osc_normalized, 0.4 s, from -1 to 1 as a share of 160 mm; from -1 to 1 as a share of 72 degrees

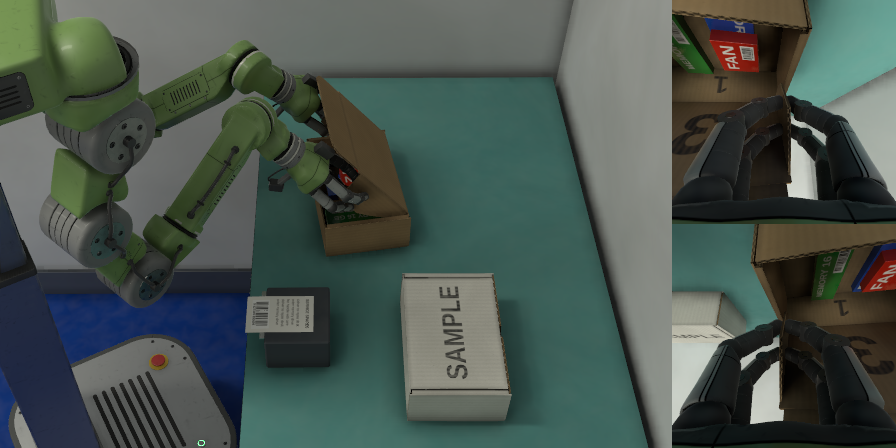R 494 -197 136, 62 -35 -70, 48 88 -1, 0, tips 18 -7 146, 18 7 146, -18 6 146, -18 -7 146. L 574 3 139, 70 -10 -70, 21 98 7, 0, tips 18 6 147, 18 -7 146, -18 -7 146, -18 7 146. Base. Camera -121 -1212 1355, 33 59 -74, 87 -49 0

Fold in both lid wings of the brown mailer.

[0.001, 0.000, -0.006, -0.001, -0.004, 0.000, 1.00, 0.000, 0.000, 0.000, 0.000, 0.000, 0.000, 0.000, 0.000, 0.000, 0.000, 0.000, 0.000, -0.001, 0.005, 0.002, -0.004, -0.006, -0.002, 1.00, 0.000, 0.000, 0.000, 0.000, 0.000, 0.000, 0.000, 0.000, 0.000, 0.000, 0.000, 0.000, 0.000, 0.000, 0.000]
